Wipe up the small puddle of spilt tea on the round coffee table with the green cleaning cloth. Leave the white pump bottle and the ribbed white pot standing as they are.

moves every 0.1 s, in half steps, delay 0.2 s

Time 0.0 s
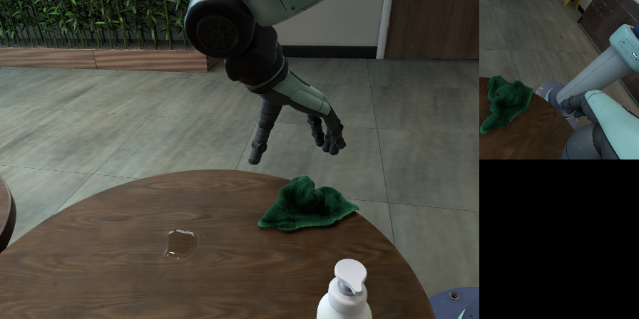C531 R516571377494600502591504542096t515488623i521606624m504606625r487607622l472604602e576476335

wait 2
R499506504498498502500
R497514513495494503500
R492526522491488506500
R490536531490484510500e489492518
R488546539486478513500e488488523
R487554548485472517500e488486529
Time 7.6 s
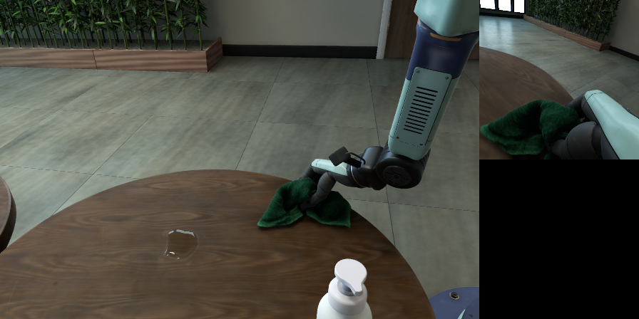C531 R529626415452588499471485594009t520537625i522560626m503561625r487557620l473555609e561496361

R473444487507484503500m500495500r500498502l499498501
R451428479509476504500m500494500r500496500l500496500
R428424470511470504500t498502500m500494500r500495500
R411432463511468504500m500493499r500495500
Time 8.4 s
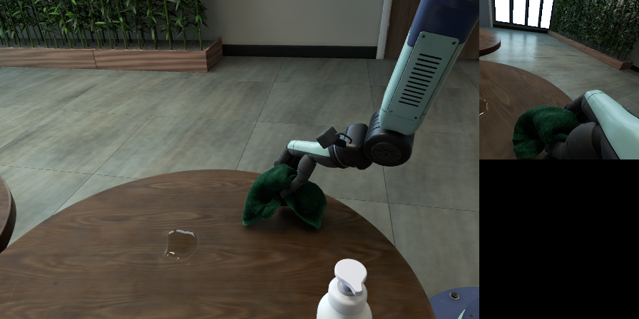C531 R514611409451587495452478585008t517533626i521559625m503552627r488548622l473549609e563485357

R386504450511466506500r500499500e495536497
R386518450509466506500e493550504
R390534453509468506500i499484493r500498500l500499500
R397550456511468506500t501532485i499483493m503487494
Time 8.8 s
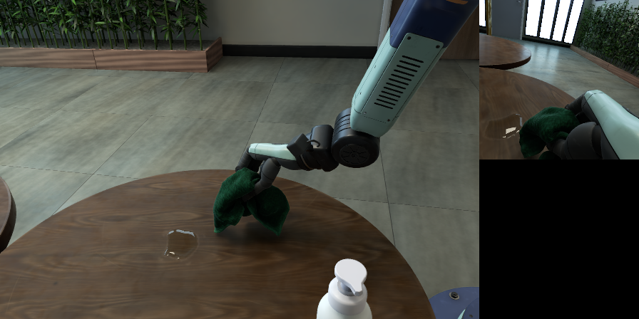C531 R495608400449586491437471572002t518537625i521557625m502553627r487549622l473550609e563487355

R410564461511468506500
R428572470509470504500
R451570479507476503500
R471556488505482503500
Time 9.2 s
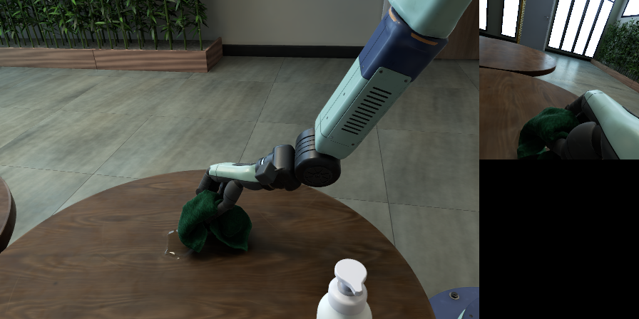C531 R478615392449585487426464557002t518538625i520557625m501552627r487547622l472549609e562499357

R487540495
R493522497502494502500
hold
hold
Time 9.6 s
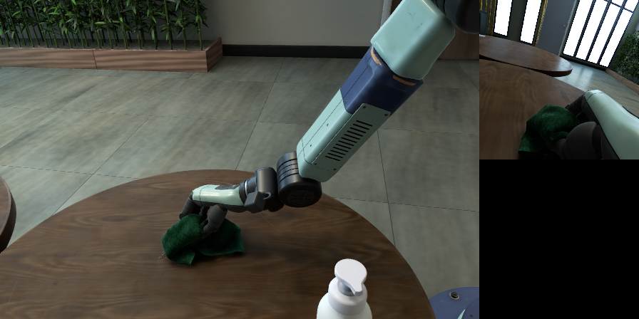C531 R471625389449585484420461547001t519538625i520557625m501552626r487547622l472549609e561511361

hold
hold
R497504484
R489506467
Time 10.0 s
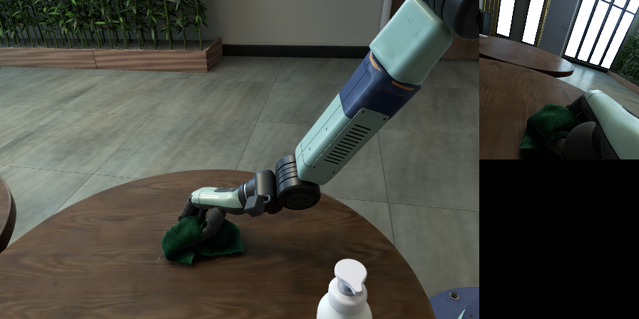C531 R471625389449585484420461545001t519538625i520557625m501551626r488546621l472549609e562513361

R475506450
R460506445
R442506457
R430506476
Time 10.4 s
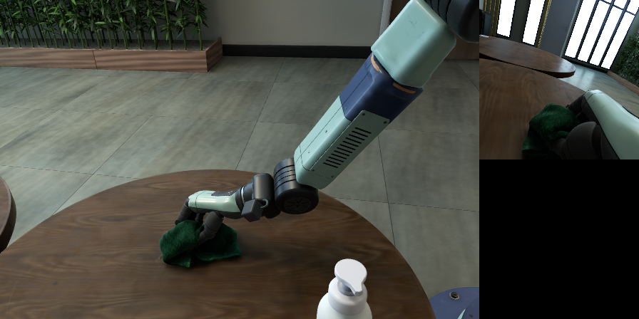C531 R469625385449585484420461545001t519538625i520557625m501551626r488547622l472549609e562513360

R428508507
R433506530
R445506552
R459506568
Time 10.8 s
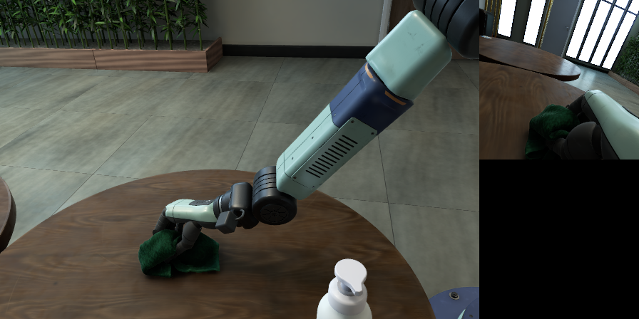C531 R459626380449585484420461545001t519538625i520557625m501551626r488545621l473549609e563518361

R476506581
R491508586
R509508586
R527508580
